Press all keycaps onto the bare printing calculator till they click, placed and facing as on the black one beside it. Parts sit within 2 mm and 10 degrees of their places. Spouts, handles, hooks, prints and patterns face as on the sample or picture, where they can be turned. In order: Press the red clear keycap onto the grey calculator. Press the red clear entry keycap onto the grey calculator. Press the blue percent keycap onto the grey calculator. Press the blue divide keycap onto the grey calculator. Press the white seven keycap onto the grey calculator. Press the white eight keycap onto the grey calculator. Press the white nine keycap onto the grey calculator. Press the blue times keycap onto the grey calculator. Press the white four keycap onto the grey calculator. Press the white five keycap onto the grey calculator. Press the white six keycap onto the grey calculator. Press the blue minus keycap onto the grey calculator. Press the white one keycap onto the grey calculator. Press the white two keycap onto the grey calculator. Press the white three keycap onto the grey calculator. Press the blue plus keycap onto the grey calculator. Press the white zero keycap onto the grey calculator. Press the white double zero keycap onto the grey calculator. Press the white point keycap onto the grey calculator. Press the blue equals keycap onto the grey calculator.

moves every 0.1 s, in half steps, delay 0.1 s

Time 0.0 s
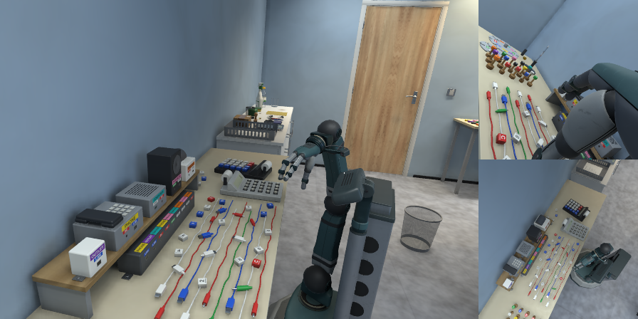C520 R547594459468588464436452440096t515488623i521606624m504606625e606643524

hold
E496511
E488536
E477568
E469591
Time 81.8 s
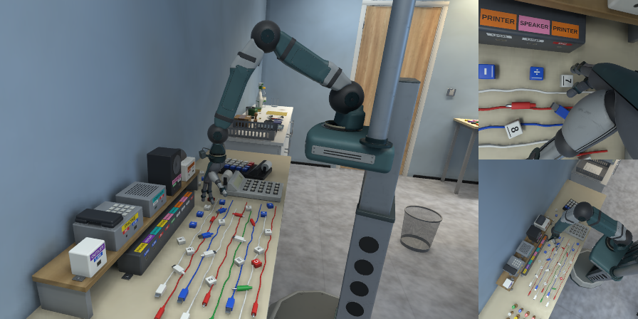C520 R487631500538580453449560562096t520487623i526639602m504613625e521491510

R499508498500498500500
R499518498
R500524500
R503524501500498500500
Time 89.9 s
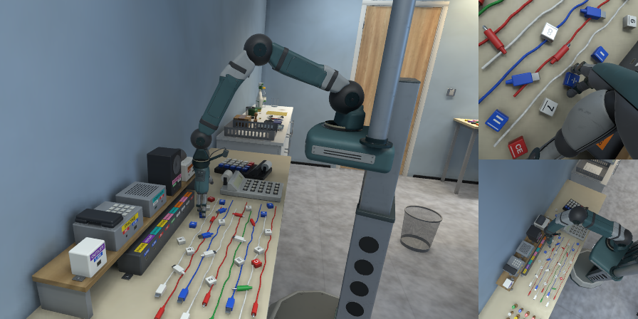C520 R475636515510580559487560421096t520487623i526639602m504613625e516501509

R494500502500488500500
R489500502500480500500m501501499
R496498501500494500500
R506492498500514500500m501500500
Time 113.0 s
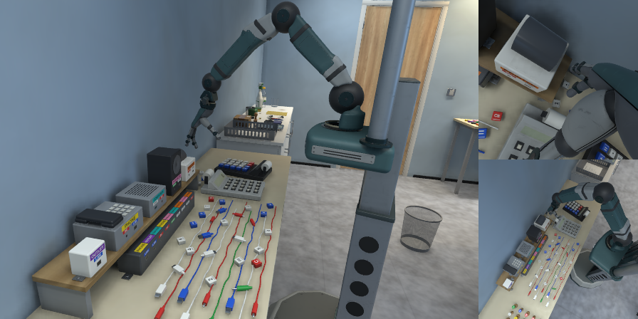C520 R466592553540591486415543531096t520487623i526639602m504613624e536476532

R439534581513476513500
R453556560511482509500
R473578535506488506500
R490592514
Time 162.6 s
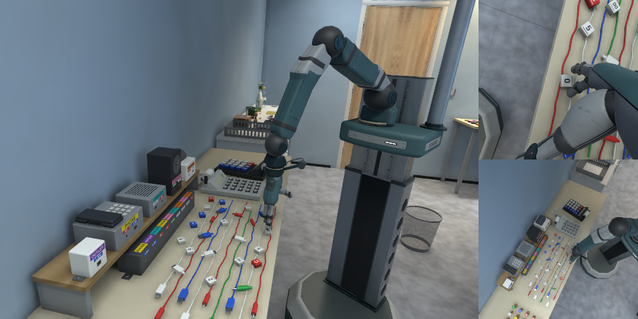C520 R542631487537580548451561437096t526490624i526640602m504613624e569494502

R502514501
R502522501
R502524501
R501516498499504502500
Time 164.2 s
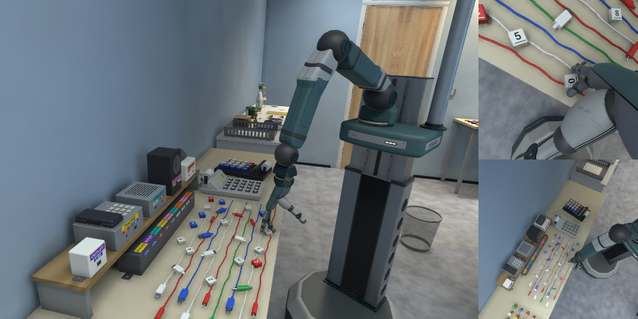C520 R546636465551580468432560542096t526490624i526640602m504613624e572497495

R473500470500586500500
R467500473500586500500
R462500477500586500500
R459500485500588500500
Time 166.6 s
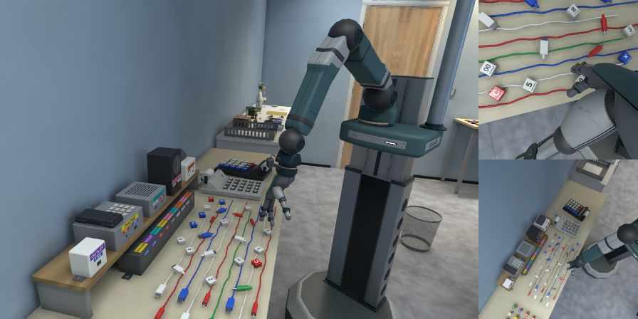C520 R539622449526578443448561561096t526490624i526640602m504613624e579489493

R522506491501424518500
R517510497503424520500
R513510500503426520500
R507512500505430521500
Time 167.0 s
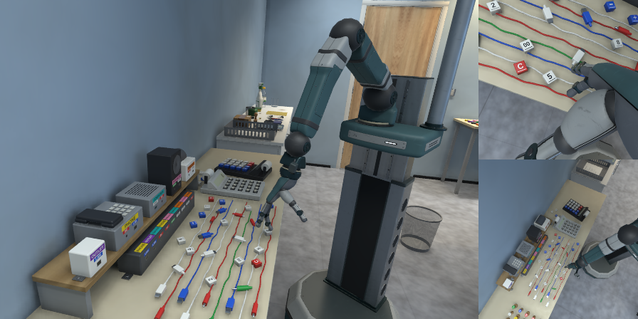C520 R544624449541584464416550522096t526490624i526640602m504613624e580489492

R503512500506438519500
R500508500505456514500
R500504500501476508500
R500502500500490503500
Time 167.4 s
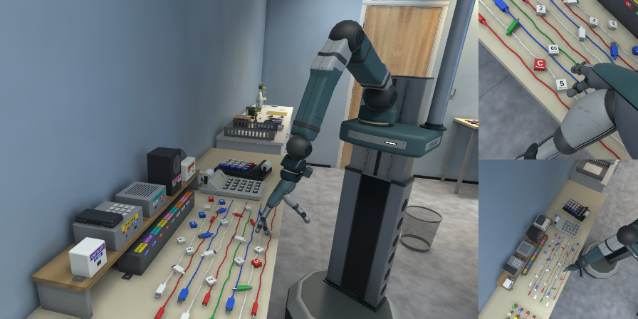C520 R544626450541589481409540494096t526490624i526640602m504613624e580490492

hold
R500500500500500500500
hold
Rt501500500
Rt500499500i500495504
Rt497499500i499485513m501498501
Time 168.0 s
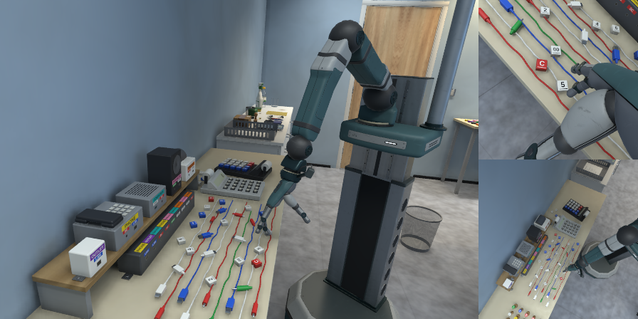C520 R544626450541589482409540492096t526490624i526639602m504613624e580490492

Rt491498500i499475519m501495501
Rt490498499i499474517m502494501
Ri499482510m501495500
Ri499489505
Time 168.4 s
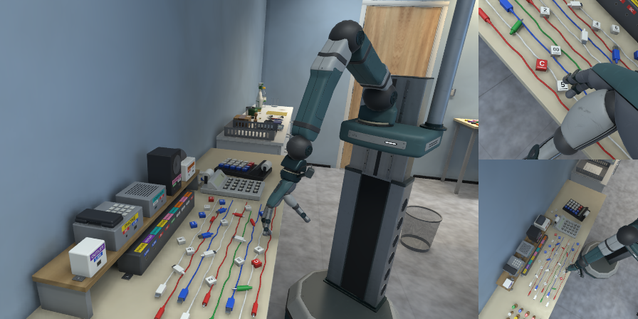C520 R544626450541589481409540493096t517488623i524613621m506608625e580490492

hold
hold
R492500494499494504500t500510501i500494501m500493500
R482500487498486509500t500517501i500488501m500487500
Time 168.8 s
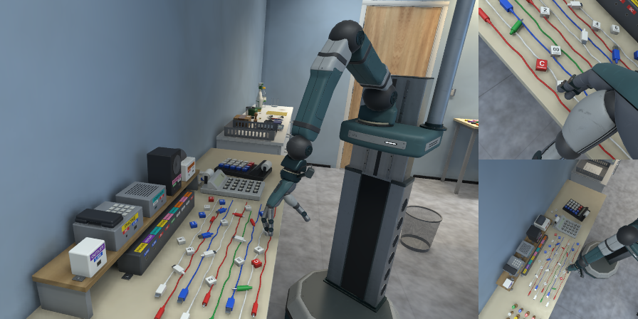C520 R544626450541589482409540492096t515488623i524606624m506606625e579490492

R461498469496470522500t500516501i500486501m500487500
R443500453495454534500t500513500i500488500m500487500
R431514442498444543500t500513500i500488500m500487500
R430534440500442547500t500506500i500489500m500488500
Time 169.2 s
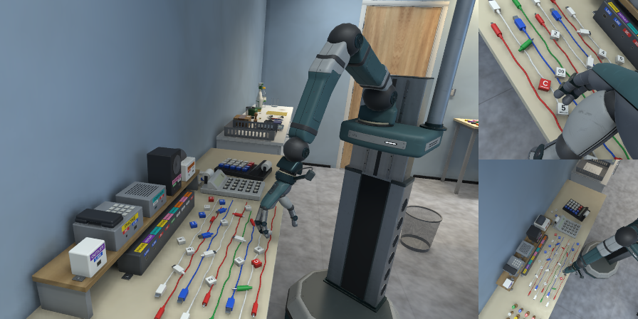C520 R534627442527595488408522467068t516507624i524590625m506590625e577496489

R439558448501452543500t500505500i500490500m500494500
R454572461499466534500t500503500i500495500m500495500
R475560479499480522500i500499500m500499500
R492538494t500511499i500496499m500494499
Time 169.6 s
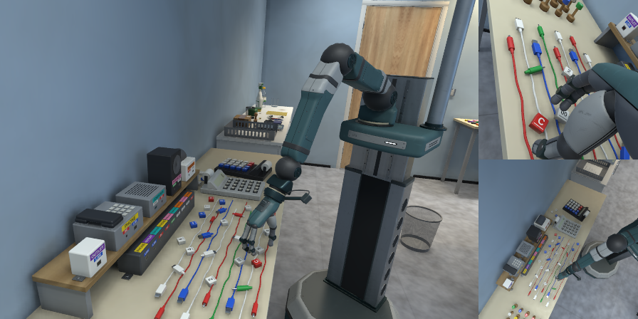C520 R521639432503600494420499440051t516513624i524579625m506581625e573512484

R498516499t500503500i500497500m500498500
Rt500510499i500494499m500494499
R500500500500500500500t500496501i500501501m501501501
hold
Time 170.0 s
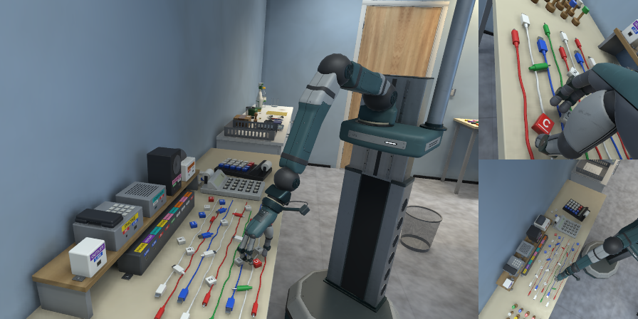C520 R520642432501600494421497439039t516521624i523575625m506576624e572514484

hold
Ri500501500m500501500
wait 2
R502508501t500506500i500494500m500495500
R502516501
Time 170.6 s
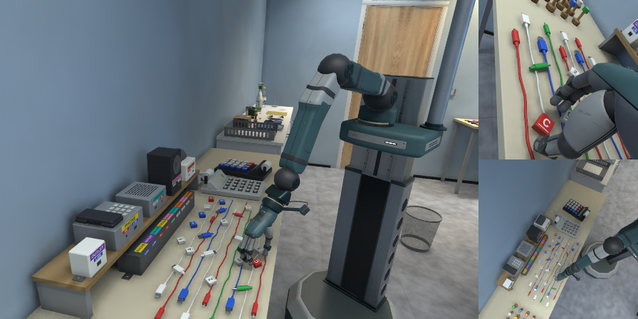C520 R521642432501600494421497439047t515516625i524578626m507578625e572514484

R500520500t500506500i500494500m500495500
R500518500t500506500i500494500m500495500
R498510499i500494500m500495500
Rt500505500i500494500m500495500
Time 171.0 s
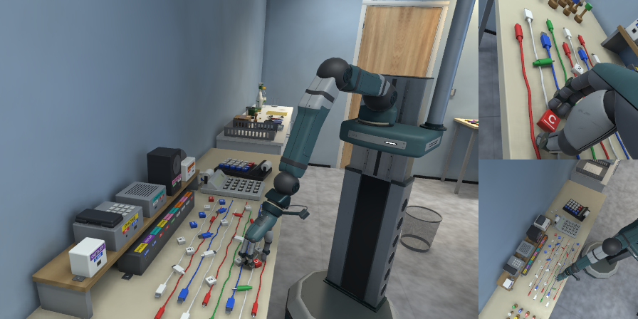C520 R521646432501600494421497439032t516523625i524570626m507572625e572517483

R498500499t500506500i500493500m500495500
Rt499506500i500494500m500495500
Rt499506499i500493499m500495500
Rt500500499i500498499m500495500
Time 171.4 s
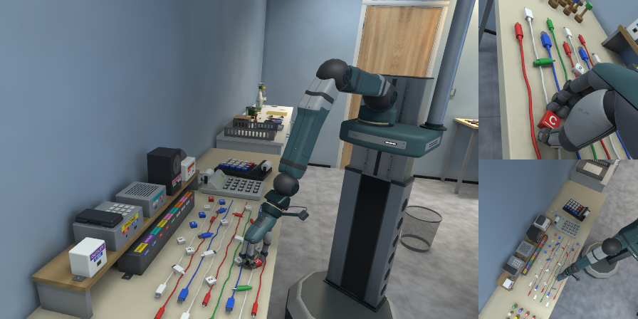C520 R520646432501600494421497439021t515528625i524563626m507565625e572517483

Ri500499499m500495500
Rt501507498i499496499m500499499
R500498500t501512498i499495499m500499499
R500484503t501514497i499494499m500499498
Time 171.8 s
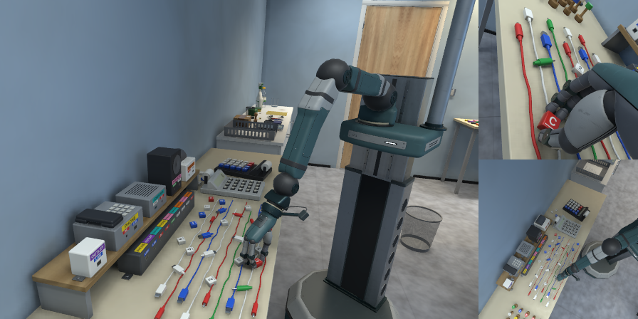C520 R520646432501600494421497439020t515528624i524562626m507563625e572517483

R499464512500502500500m499497498
R497440538499506502500t501511497i499493498m499496498
R496428569498510503500t501510498
R494448595498514503500i499492498
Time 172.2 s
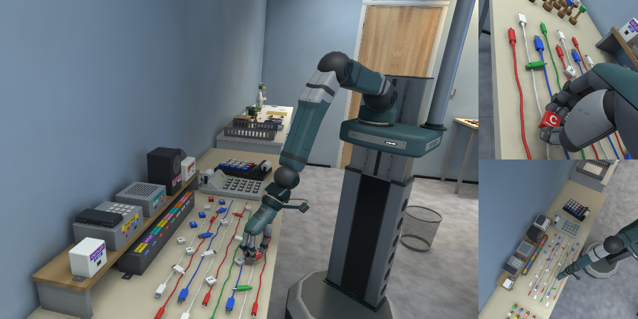C520 R520637437500600493420496441018t514530624i524563626m506564625e572505488

R492476611498518503500
R491494620498520503500
R491500623498522503500
R491502623498522503500
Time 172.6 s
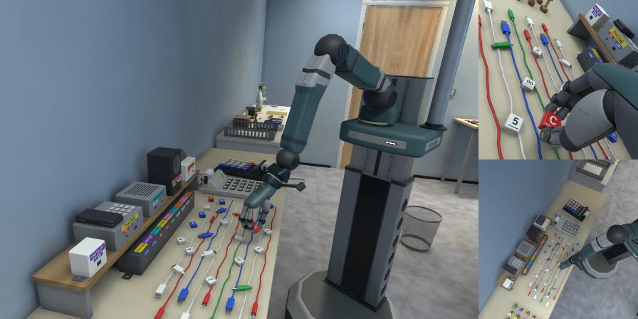C520 R519632461496600491412492452019t514529625i524562626m506564625e568498499

R491500623499524504500
R491500623499524504500
R491502623499524504500
R491502623499526504500
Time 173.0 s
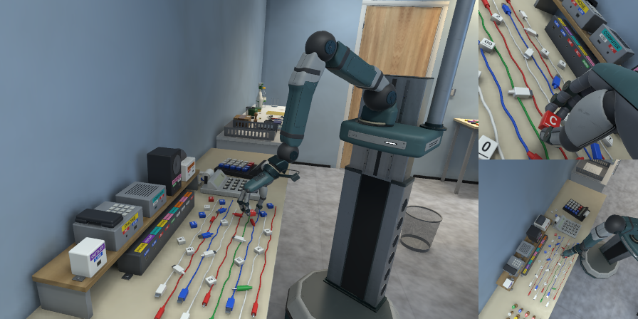C520 R517632486491599491406489469019t514529625i524562626m506564625e563497512

R492500621499526504500
R492500621499528504500
R491500623499528504500
R493500624501528506500
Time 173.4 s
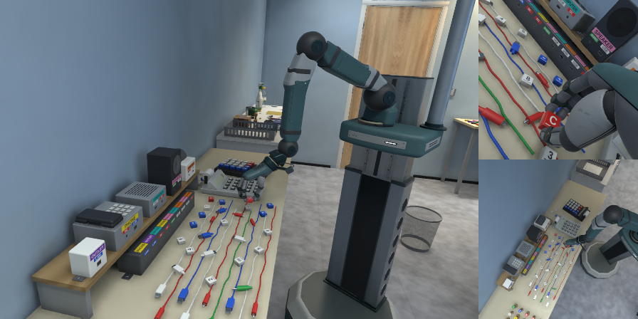C520 R515632511486599492402485488019t514529625i524562626m506564625e559497526

R493500624501528506500
R494502622501528506500
R493502617501528506500
R495500598502522504500
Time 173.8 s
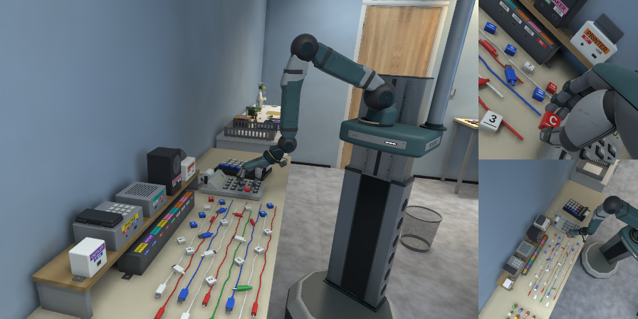C520 R514632537481598495402481509019t514529625i524562626m506564625e557498542

R495502574500516503500t503511497
R498512543502510501500
R501520518
R501516506
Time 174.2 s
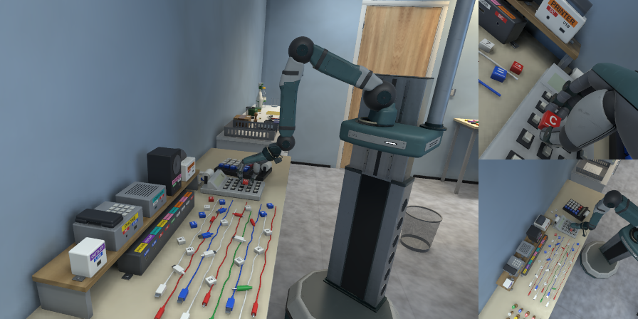C520 R513634549479598497404480519018t515529625i524562626m506564625e557501549

hold
hold
hold
R492480501
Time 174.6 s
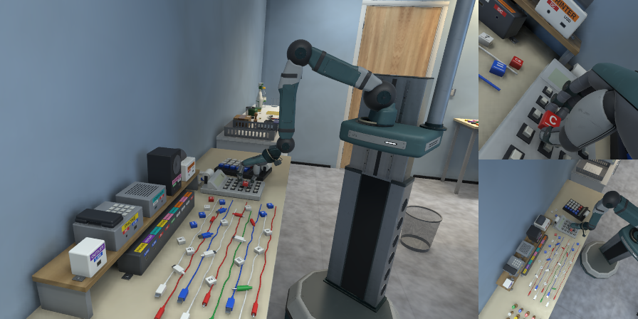C520 R513635550479598498404480519018t515529625i524562626m506564625e556501549

R477464501
R446472502497500500500
R416490503
R412502502
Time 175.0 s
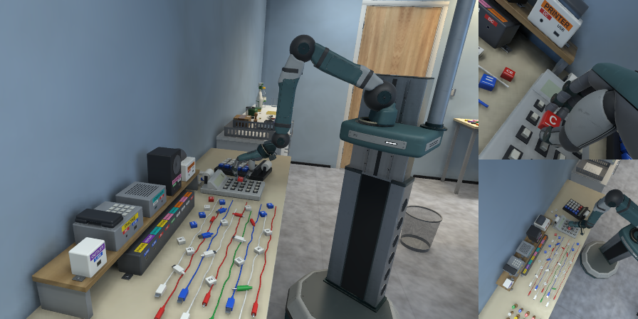C520 R502630550479598497404480519018t515529625i524562626m506564625e558498548

R426506502
R456518502499500502500
R484528501
R497524500
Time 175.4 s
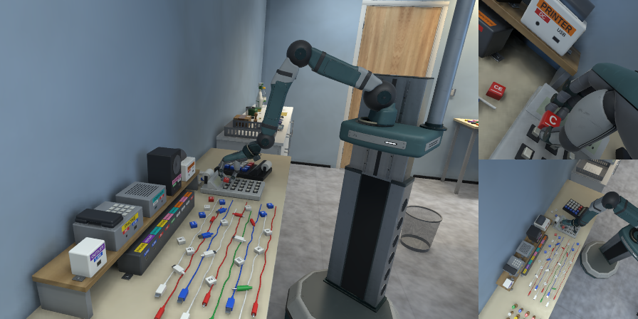C520 R492634550479598496404480519018t515529625i524562626m506564625e555504548

hold
hold
hold
R500502503489512502500
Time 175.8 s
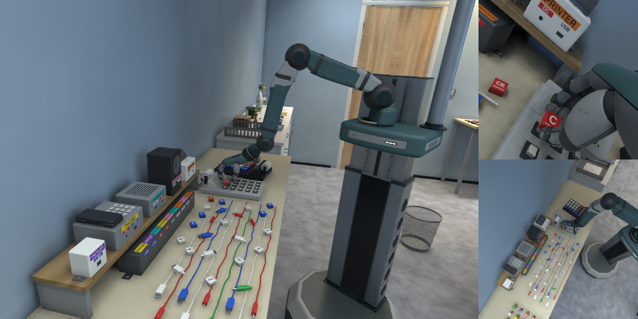C520 R492635551478598496404479519018t515529625i524562626m506564625e555505548

R502504504479520502500
R502508504484516501500t501511497i498492497m500497499
R502512501494506501500
R500510500
